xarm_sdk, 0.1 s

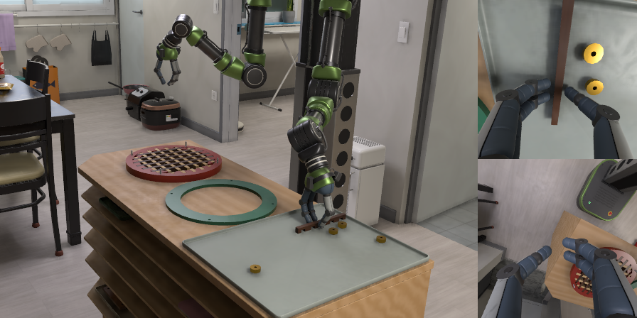R 379 -401 1073, 0 0 -100, -50 87 0, 17, tips 0 -17 146, 12 16 146, -12 16 146. L 462 592 866, 0 0 -100, 0 100 0, 21, tips 0 20 146, 12 -19 146, -12 -18 146. Base. Camera 1502 1634 1527, -56 -76 -32, -81 58 3
right.set_servo_cartesian([379.4, -400.9, 1073.4, 180.0, 0.3, -149.9])
right.set_gripper_position(113)
right.move_thumb(0.0, -17.5, 145.5)
right.move_index(11.5, 16.2, 146.4)
right.move_middle(-11.5, 16.4, 146.5)
left.set_servo_cartesian([462.4, 591.7, 865.6, 180.0, 0.0, -179.9])
left.set_gripper_position(141)
left.move_thumb(0.0, 19.7, 145.6)
left.move_index(11.5, -18.6, 146.3)
left.move_middle(-11.5, -18.2, 146.1)
base.move(0.0, 0.0, 0.0)

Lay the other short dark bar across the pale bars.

right.set_servo_cartesian([379.8, -401.0, 1073.3, 180.0, 0.3, -149.9])
right.set_gripper_position(116)
right.move_thumb(0.0, -17.2, 145.9)
right.move_index(11.5, 15.8, 146.5)
right.move_middle(-11.5, 16.0, 146.6)
left.set_servo_cartesian([462.3, 591.9, 865.5, 180.0, -0.1, -180.3])
left.set_gripper_position(139)
left.move_thumb(0.0, 19.8, 145.5)
left.move_index(11.5, -18.7, 146.3)
left.move_middle(-11.5, -18.3, 146.1)
base.move(0.0, 0.1, 0.0)
